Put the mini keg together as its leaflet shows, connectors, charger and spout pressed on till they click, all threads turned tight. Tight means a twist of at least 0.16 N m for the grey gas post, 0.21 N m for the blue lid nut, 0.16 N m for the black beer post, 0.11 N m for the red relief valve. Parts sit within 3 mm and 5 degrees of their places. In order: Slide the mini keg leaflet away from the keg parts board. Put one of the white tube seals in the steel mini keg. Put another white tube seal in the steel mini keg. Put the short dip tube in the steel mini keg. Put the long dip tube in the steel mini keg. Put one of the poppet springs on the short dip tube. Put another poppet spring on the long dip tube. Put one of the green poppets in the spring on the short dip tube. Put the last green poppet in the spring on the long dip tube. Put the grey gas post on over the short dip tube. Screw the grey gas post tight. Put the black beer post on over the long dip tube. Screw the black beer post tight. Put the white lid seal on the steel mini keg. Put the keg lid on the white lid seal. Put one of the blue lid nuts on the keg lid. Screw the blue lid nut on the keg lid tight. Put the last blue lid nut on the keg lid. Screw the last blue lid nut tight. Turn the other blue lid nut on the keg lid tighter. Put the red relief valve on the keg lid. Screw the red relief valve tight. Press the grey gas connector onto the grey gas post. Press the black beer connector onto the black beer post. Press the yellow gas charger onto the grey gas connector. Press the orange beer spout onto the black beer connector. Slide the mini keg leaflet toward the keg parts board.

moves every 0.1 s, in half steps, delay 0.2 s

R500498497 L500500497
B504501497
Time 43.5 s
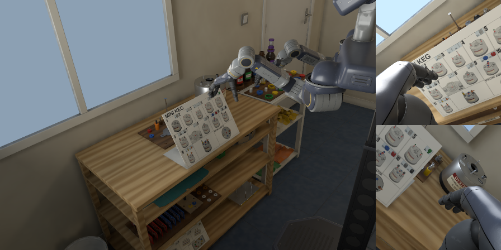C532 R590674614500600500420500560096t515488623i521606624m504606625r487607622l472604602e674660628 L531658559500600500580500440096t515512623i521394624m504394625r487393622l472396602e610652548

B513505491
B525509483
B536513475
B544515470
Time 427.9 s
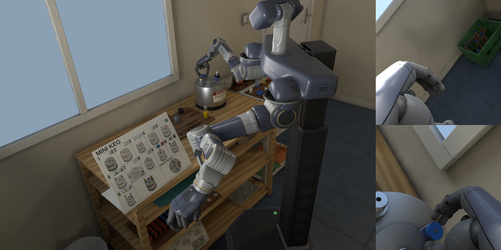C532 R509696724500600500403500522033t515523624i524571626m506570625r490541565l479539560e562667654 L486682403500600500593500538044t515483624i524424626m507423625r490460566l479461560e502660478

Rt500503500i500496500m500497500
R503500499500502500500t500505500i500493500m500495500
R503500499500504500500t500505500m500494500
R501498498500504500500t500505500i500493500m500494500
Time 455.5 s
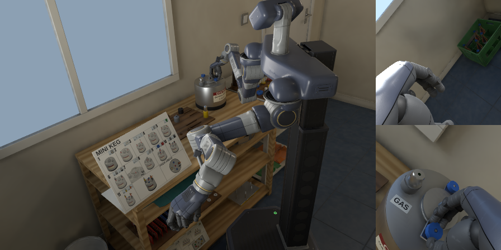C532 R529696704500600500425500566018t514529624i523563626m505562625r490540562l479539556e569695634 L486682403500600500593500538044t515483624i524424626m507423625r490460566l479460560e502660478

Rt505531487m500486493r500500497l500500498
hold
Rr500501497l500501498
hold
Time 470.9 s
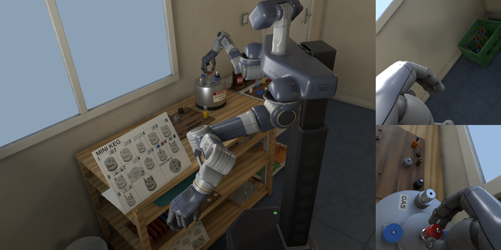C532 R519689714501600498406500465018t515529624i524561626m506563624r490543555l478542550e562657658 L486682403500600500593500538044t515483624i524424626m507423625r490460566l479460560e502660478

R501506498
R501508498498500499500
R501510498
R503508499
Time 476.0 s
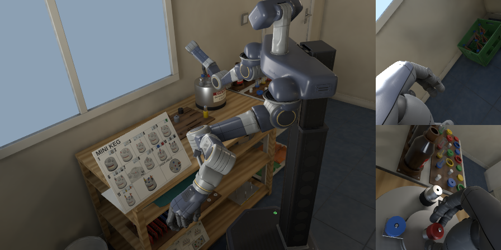C532 R519693714500600500575500566029t515524624i524569625m506568625r490541558l478541552e537677641 L486682403500600500593500538044t515483624i524424626m507423625r490460566l479461560e502660478

R503498497500390500500r500499505l500499502e560552479
R503498499500390500500r500500504l500500502
R503498499501390503500r500500502
R503498499501390503500r500500502l501500502
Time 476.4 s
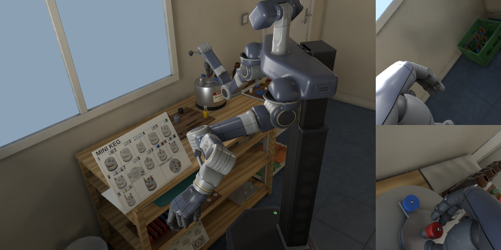C532 R519693714500600499501501600031t515524624i524570625m506569625r490541564l478539556e550689636 L486682403500600500593500538044t515483624i524424626m507423625r490460566l479460560e502660478

R503498499500390500500
R503498499500390500500l501500502
R502498501499390502500r500500501l500500502
R502496501498390504500
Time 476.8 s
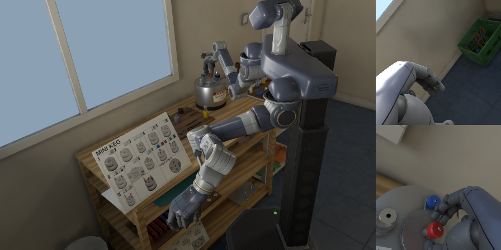C532 R519693714501600500427501568031t515524624i524570625m506569625r490540566l479539558e558688639 L486683403500600500593500538044t515483624i524424626m507423625r490460566l479460560e502660478

R503496499499390502500
R503496499499396502500
R503496499499408502500
R503496497499418502500
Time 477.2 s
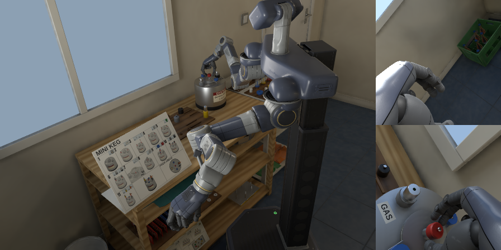C532 R519693714500600500400500504031t515524624i524570625m506569625r490540566l478539559e561674650 L486682403500600500593500538044t515483624i524424626m507423625r490460566l479460560e502660478

R503496495499446502500
R502496496502480501500
R503498497502496501500
hold
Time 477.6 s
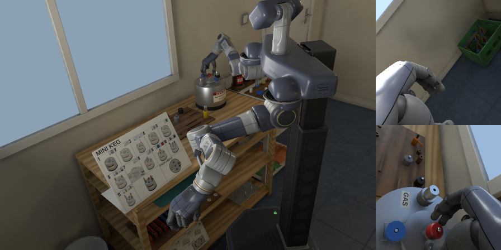C532 R519692714500600500407500464031t515524624i524570625m506569625r490540566l478539559e559661656 L486683403500600500593500537044t515483624i524424626m507423625r490460566l479460560e502660478

R503498499
hold
Rt500502500i500497500m500498500
R501498498500502500500t500504500i500495500m500496500
R501498498500504500500i500495500m500496500
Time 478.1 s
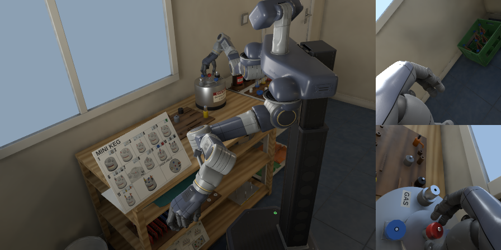C532 R519692714499600500407499464028t515525624i524568625m506568625r490540566l478539559e559661656 L486682403500600500593500538044t515483624i524424626m507423625r490460566l479460560e502660478

R501498498500504500500t500504500i500495500m500496500
R503498499500504500500t500503500i500495500m500496500
R503498499500506500500t499501500i500494500m500496500
Rt499498500i500499500m500495500
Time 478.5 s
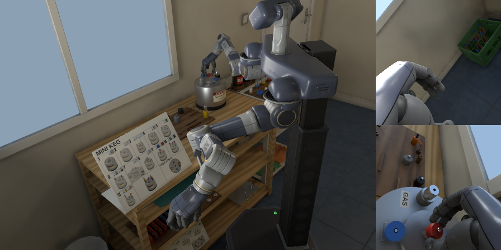C532 R519693714500600500406500467020t516528624i524563626m506564625r490540566l478539559e559661656 L486682403500600500593500538044t515483624i524424626m507423625r490460566l479460560e502660478

R503500497500504500500t500505499i499497499m500499499r500500499
R503500499501508498500t501513497i498495498m500497498r500500497l501500498
R503500499501532498500t502515496i499494498m500496498
R503498499500562500500t502511497i499494498r500500497l501500497e514572469
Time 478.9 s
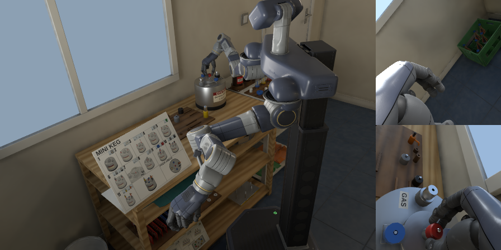C532 R519693714500600500404500471018t515529624i524562626m506563625r490540565l479539559e559663655 L486683403500600500593500538044t515483624i524424626m507423625r490460566l479460560e502660478

R503498499500584500500t502514496i499492497m499494498r500500497
R501498498500596500500t502515496i498490497m499493497r500500497l500500498
R501498498500606500500t502516495m499492497r500500497l500500498
R501498498500610500500m500493497r500500497l500501498
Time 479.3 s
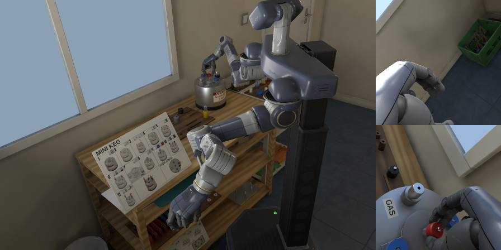C532 R519693714500600500408501538016t515531624i524562625m506562625r490540561l479539555e561680647 L486682403500600500593500538044t515483624i524424626m507423625r490460566l479460560e502660478

R501498498500610500500m500494498l500501498
R501498498500608500500r500501497l500501498
R501498498500608500500
R501498498501610498500
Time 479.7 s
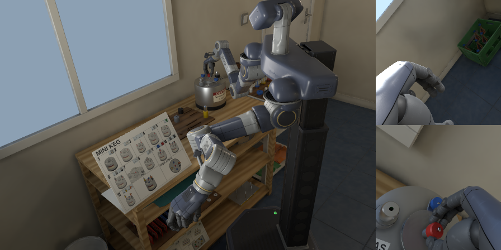C532 R519693714500600500456500590016t515531624i524561625m506561625r490541558l479541553e556690637 L486682403500600500593500538044t515483624i524424626m507423625r490460566l479460560e502660478

R503498499499610497500r499501499l500501499e454480505
R503498499498610499500
R502498501498610499500
R502498501499610497500r500502499l500500499
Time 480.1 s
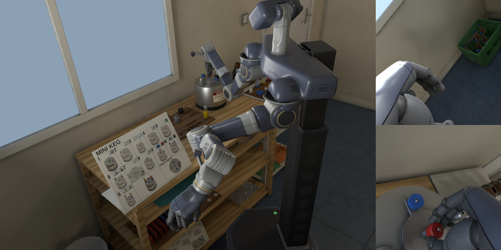C532 R519693714499600500537500593016t515531624i524561625m506561625r490542557l478542552e546687637 L486683403500600500593500538044t515483624i524424626m507423625r490460566l479460560e502660478

R503498499501606498500
R501496498500596500500
R503496499498586499500
R503496499498564499500
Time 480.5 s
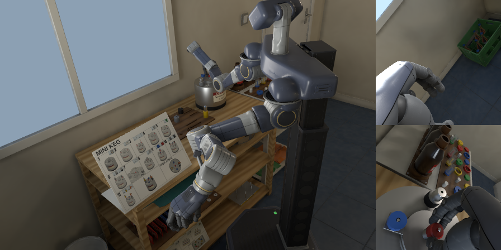C532 R519693714500600500595500532016t514530624i524561625m506561625r490543556l478542551e534672642 L486683403500600500593500537044t515483624i524424626m507423625r490460566l479461560e502660478

R502496496500530500500
hold
Rt503511497i498494498m500496498
hold
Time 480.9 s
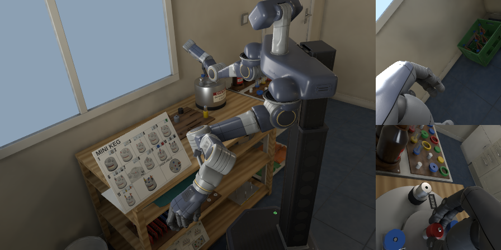C532 R519693714500600500599500512016t515530624i524561625m506561625r490543556l478542551e530662645 L486682403500600500593500538044t515483624i524424626m507423625r490460566l479460560e502660478

hold
Ri499492498
hold
hold
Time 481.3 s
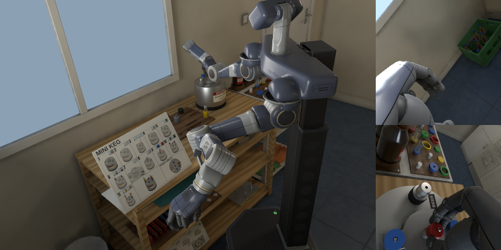C532 R519693714500600500599500512017t515530624i524561626m506562625r490543556l478542551e530662645 L486682403500600500593500538044t515483624i524424626m507423625r490460566l479460560e502660478

R502496496500498500500t501506499i499496499m500498499
R502496496500496500500t499500500i499500500m500500501
R502496496500494500500t500499500i499502500m500502500
R502496496499486502500t500497500i500503500m500503500
R503498499499458502500t500496499i500503499m500504499
R503498499502428501500t500495500i500507499m500506500r500499502l500499501
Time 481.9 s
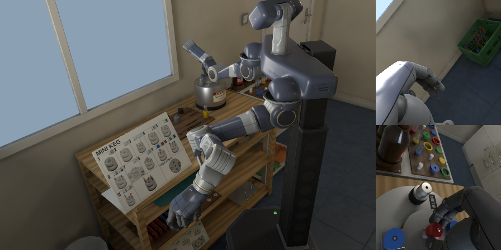C532 R519693714501600500599500516020t515529624i524564626m506563625r490543556l478542551e530664645 L486682403500600500593500538044t515483624i524424626m507423625r490460566l479461560e502660478

R503500497502410501500t500497500i500505499r500498506l501498505e549584474
R503498497500400500500i500503500r500499504l501499504
R503498497500392500500r500497504l501498504
R503498497500390500500r500498504l501499504
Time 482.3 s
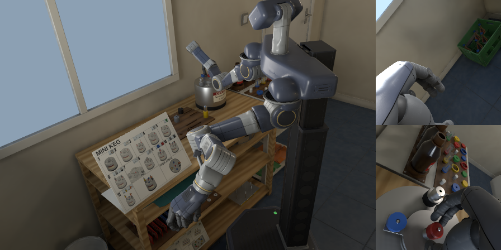C532 R519693714500600500575500566031t515524624i524570625m506569625r490542560l478540554e540681639 L486682403500600500593500538044t515483624i524424626m507423625r490460566l479460560e502660478

R503498499500390500500r500499505
R503498499500390500500l500501503e553522496
R503498499499390502500l500500501
R503498499499390502500l500500501
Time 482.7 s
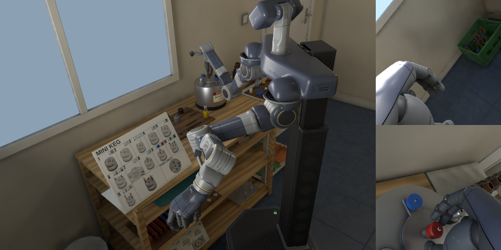C532 R519693714501600500491500600031t515524624i524570625m506570625r490540565l479539559e552690636 L486683403500600500593500538044t515483624i524424626m507423625r490460566l479460560e502660478

R502498501499390502500
R502498501499390502500
R503496499499390502500
R503496499499390502500
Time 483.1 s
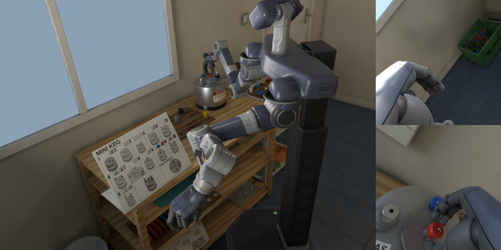C532 R519693714501600500427501568031t515524624i524570625m506570625r490540566l479539559e559686641 L486682403500600500593500538044t515483624i524424626m507423625r490460566l479461560e502660478

R503496499498396504500
R503496497499408502500
R503496497499418502500
R502496496499446502500
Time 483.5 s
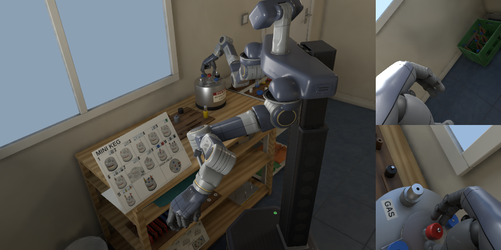C532 R519693714500600500400500496031t515524624i524570625m506570625r490540566l479539559e561669653 L486682403500600500593500538044t515483624i524424626m507423625r490460566l479460560e502660478

hold
R503500497500496500500
hold
hold
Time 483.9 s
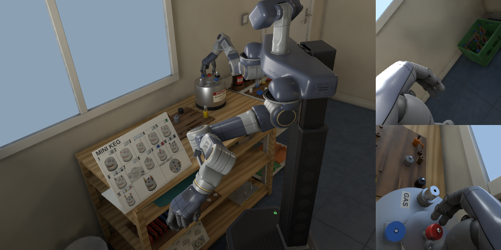C532 R519692714500600500407500464031t515524624i524570625m506570625r490540566l479539559e559660656 L486683403500600500593500537044t515483624i524424626m507423625r490460566l479460560e502660478

hold
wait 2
R502500501
hold
R501498498
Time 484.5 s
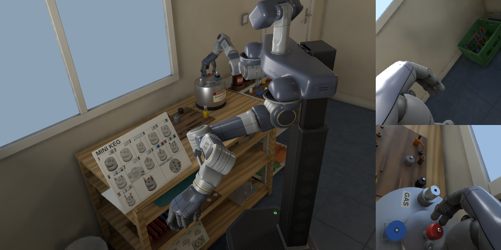C532 R519693714500600499407500464031t515524624i524570625m506570625r490540566l479539559e559660656 L486682403500600500593500538044t515483624i524424626m507423625r490460566l479460560e502660478

hold
hold
R503498499502502501500t500504500i500495500m500495500
R503498497502504501500
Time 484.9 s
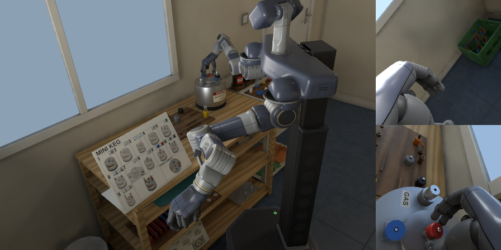C532 R519693714500600499407500464031t515524624i524570625m506570625r490540566l479539559e559660656 L486682403500600500593500538044t515483624i524424626m507423625r490460566l479460560e502660478

R503498497500504500500t500504500i500495500m500495500
R503498499500504500500t500504500i500495500m500495500
R501496498500506500500i500495500m500495500
R502498496500506500500t500499500i500495500m500495500
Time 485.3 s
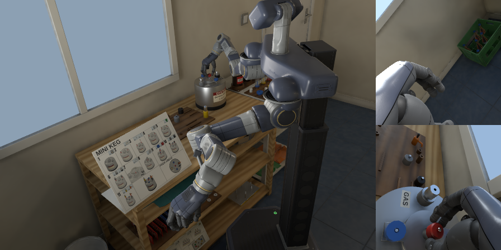C532 R519693714500600500406500467021t515528624i524564625m506564625r490540566l479539559e559662656 L486682403500600500593500538044t515483624i524424626m507423625r490460566l479460560e502660478

R503498497500504500500t500503499i499499499m500499499
R503498497500510500500t501510498i499497499m500497498r500500498l500500498
R503498497500538500500t502517496i499494498m500494497r500500497l501500497
R503498499502568501500t502517495i499493498m500492497
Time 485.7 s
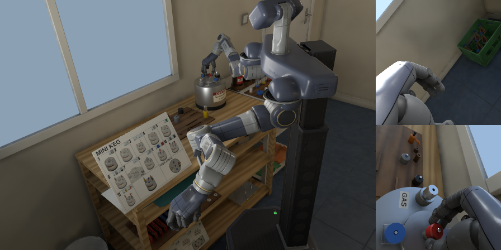C532 R519693714500600500404500472019t515529624i524562625m506563625r490540565l479539559e560664655 L486683403500600500593500538044t515483624i524424626m507423625r490460566l479461560e502660478

R503498499500586500500t502517495i499491497m500491496r500500497l501501497
R502498496500598500500i498491497m500490496r500500497
R501498498500606500500l500500498e495570449
R501498498500610500500r500500497l500500498
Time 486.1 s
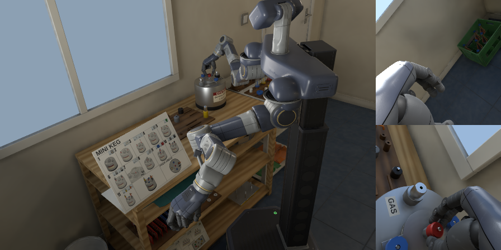C532 R519693714500600500403500523016t515531624i524561625m506562625r490540562l479539556e560681646 L486682403500600500593500538044t515483624i524424626m507423625r490460566l479460560e502660478

R501496498500610500500
R501498498500610500500t503516495r500501497l500501498
R501498498500610500500
R502496496500608500500
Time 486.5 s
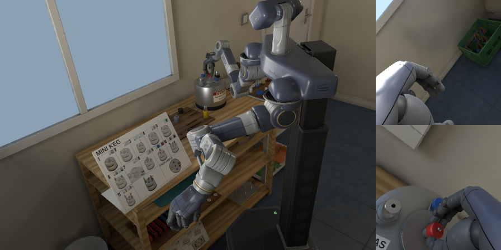C532 R519693714500600500451500587016t515531624i524561625m506562625r490540559l479540553e556690637 L486682403500600500593500538044t515483624i524424626m507423625r490460566l479460560e502660478

R501496498498608499500r500501499l500501499e453478507
R501498498498610499500
R501496498499610497500
R501496498499610497500r499501499l500501499
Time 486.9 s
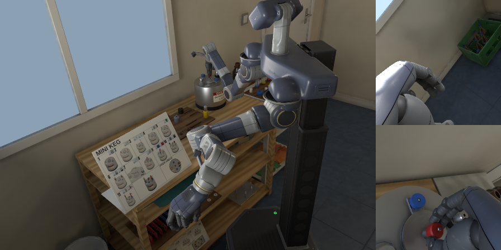C532 R519693714499600500530500595016t515530624i524561625m506562625r490541557l478541552e546687637 L486682403500600500593500537044t515483624i524424626m507423625r490460566l479460560e502660478

R501496498498606499500
R502496496500596500500
R503496499500586500500
R502496496500556500500
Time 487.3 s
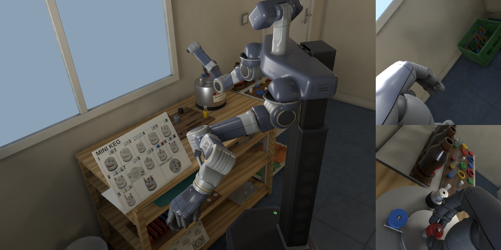C532 R519693714500600500590500544016t515530624i524561625m506562625r490542556l478542551e533671642 L486683403500600500593500537044t515483624i524424626m507423625r490460566l479460560e502660478

hold
hold
hold
hold
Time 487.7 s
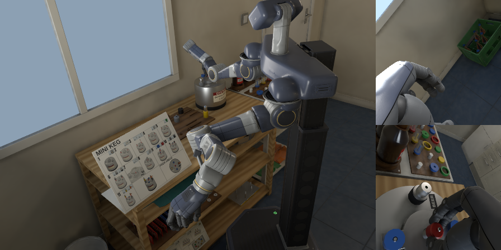C532 R519693714500600501599500513016t515530624i524561625m506562625r489542556l478542551e530663645 L486682403500600500593500538044t515483624i524424626m507423625r490460566l479460560e502660478

hold
Rt502510497i499495498m500494498
R502496496500496500500t500502500i500499500m500499500
R501496498500494500500t500499500i500501500m500501500
R503496499500486500500t500498500i500502500m500502500
R503498499500456500500t500497500i500503500m500503500
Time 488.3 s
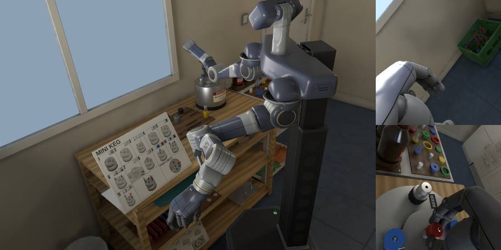C532 R519693714500600500599500515018t515529624i524562626m507563626r489542556l478542551e530664645 L486682403500600500593500538044t515483624i524424626m507423625r490460566l479460560e502660478

R503498497500426500500t500494500i500507500m500506500r500499501l500499501
R503498497500406500500r501497503l501497503e552584473
R503498497500396500500t500498500r500498506l501497504
R503500497500392500500l501499505
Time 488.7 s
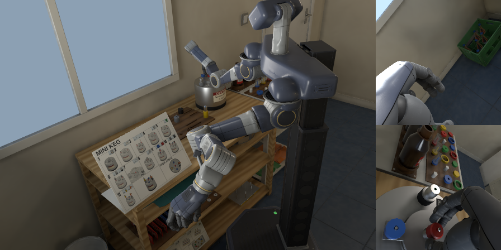C532 R519693714500600500585500552028t515525624i524567626m506568626r490542557l478542551e537678640 L486683403500600500593500538044t515483624i524424626m507423625r490460566l479460560e502660478

R501498498500390500500r500500503l500500503
R501498498500390500500r500500502l500500502
R503498499500390500500r500500502l500500502e552522497
R503498499499390502500r500500502
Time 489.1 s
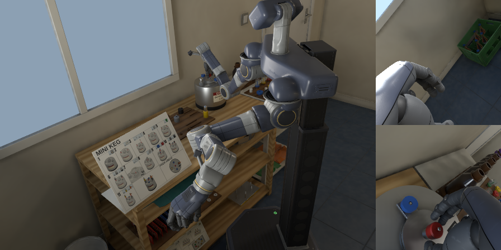C532 R519693714500600500510500600031t515524624i524570626m506570626r490540562l478539556e549690635 L486683403500600500593500538044t515483624i524424626m507423625r490460566l479460560e502660478

R504498500499390502500r500500502l501500502
R504496500499390502500r500500502
R503498499499390502500
R503498499499390502500l500500501
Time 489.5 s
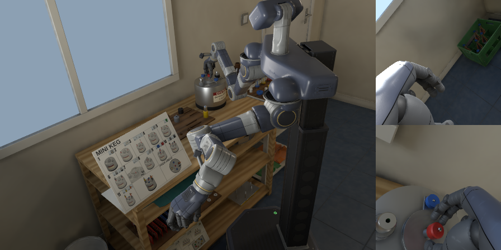C532 R519693714501600500433501574031t515524624i524570626m506570626r490540565l479539559e558688639 L486682403500600500593500538044t515483624i524424626m507423625r490460566l479460560e502660478

R503498499499390502500
R501496498499398502500
R503496499499408502500
R503496497499420502500
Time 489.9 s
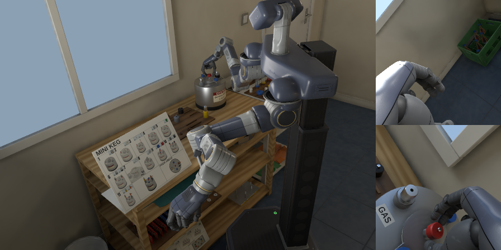C532 R519693714500600500400500503031t515524624i524570626m506570626r490540566l479539560e561674650 L486682403500600500593500538044t515483624i524424626m507423625r490460566l479460560e502660478

R502496496500450500500
R502496496502482501500
hold
R503498497500500500500
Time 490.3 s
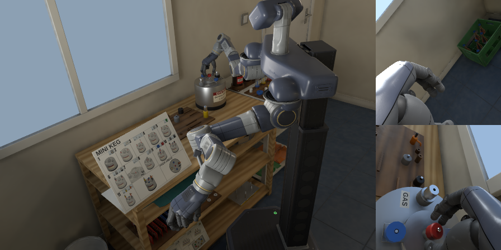C532 R519693714500600500407500464031t515524624i524570626m506570626r490540566l479539560e559661656 L486682403500600500593500538044t515483624i524424626m507423625r490460566l479460560e502660478

hold
hold
R503498499500502500500t500503500i500496500m500495500
R503498499500504500500t500505500i500494500m500494500
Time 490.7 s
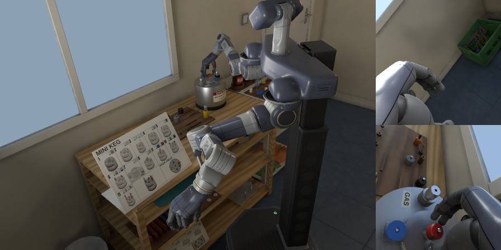C532 R519693714500600500407500464031t515524624i524570626m506570626r490540566l479539560e559661656 L486682403500600500593500538044t515483624i524424626m507423625r490460566l479460560e502660478

R503498499500506500500m500494499
Rt500504500i499494500m500494499
R501498498500504500500t500504500i500494500m500494500
R501498498500506500500t500499500i500494500m500499500
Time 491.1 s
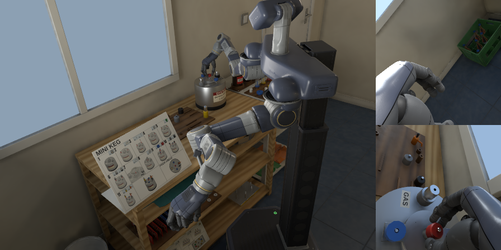C532 R519693714500600500406500467021t515528625i524564626m506564625r490540566l479539560e559662656 L486682403500600500593500538044t515483624i524424626m507423625r490460566l479460560e502660478

Rt500504499i500498499m500498499
R504500500502510501500t501512497i499496498m499496497r500501498l500500498
R504500500500538500500t501517495i498494497m499493497r500500497l501500497
R503498499500568500500t501513496i499495498m500494497r500500497
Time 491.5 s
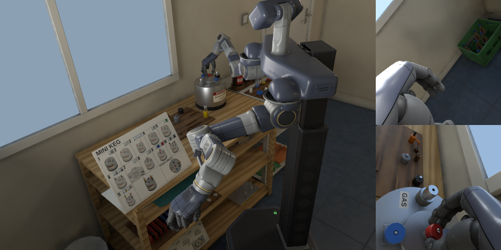C532 R519693714500600500403500475018t516530624i524561625m506562625r490540565l478539559e560664655 L486683403500600500593500538044t515483624i524424626m507423625r490460566l479460560e502660478

R503498499500586500500t501514496i498493498m500493497r500500497l501501497
R503498499500600500500t501515496i498492498m500492497r500500497
R501498498500608500500t501516495r500500497l500500498e496570447
R503498499500608500500r500500497l500500498
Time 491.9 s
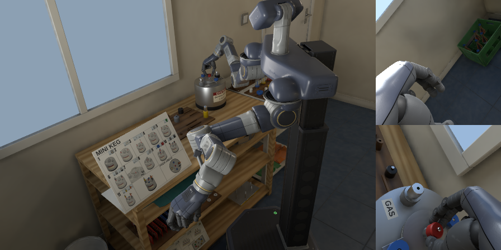C532 R519693714500600500405501533017t516530624i524561625m507562625r490540561l479540555e560681646 L486682403500600500593500538044t515483624i524424626m507423625r490460566l479460560e502660478

R503498499500608500500l500500498
R503498499500610500500i499491497r500501497l500501498
R503498499500610500500
R503498499500610500500
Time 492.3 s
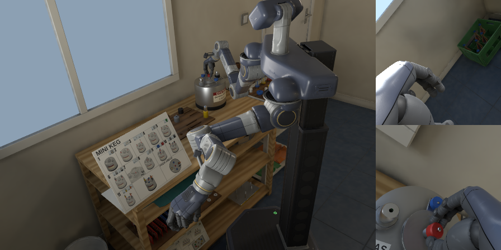C532 R519693714499600500469500595016t515531624i524561626m507563625r490541558l478540553e556690637 L486683403500600500593500538044t515483624i524424626m507423625r490460566l479460560e502660478

R503498499501610498500m499491496r500501499l500501499
R503498499499610497500e449464516
R503496499498610499500
R504496500500610500500i498492497r500501499l500500499
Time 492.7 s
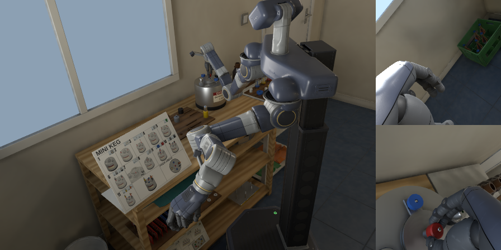C532 R519693714500600499550501587016t515530624i524561625m506562625r490542557l478542552e546687637 L486683403500600500593500537044t515483624i524424626m507423625r490460566l479460560e502660478

R503496497501606498500
R503496497501594498500
R503496497500584500500
R503496497500556500500
